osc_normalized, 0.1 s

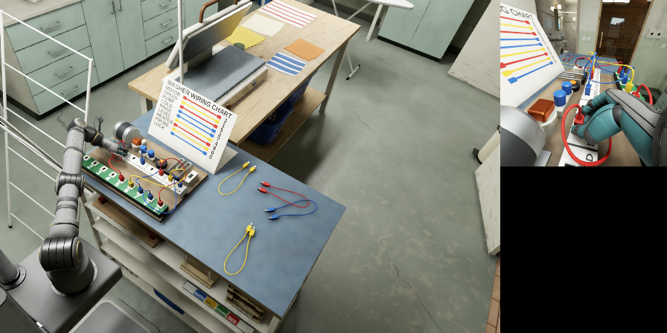R 572 279 966, 63 -11 -77, -17 -99 0, 11, tips 13 27 104, 18 49 106, 4 52 105. Base. Camera -162 -683 2156, 62 29 -73, 53 -84 12

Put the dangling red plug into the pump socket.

[-0.004, -0.010, 0.016, 0.000, 0.000, 0.000, 1.00, 0.000, 0.000, 0.000, 0.000, 0.000, 0.000, 0.000, 0.000, 0.000, 0.000, 0.000, 0.000]
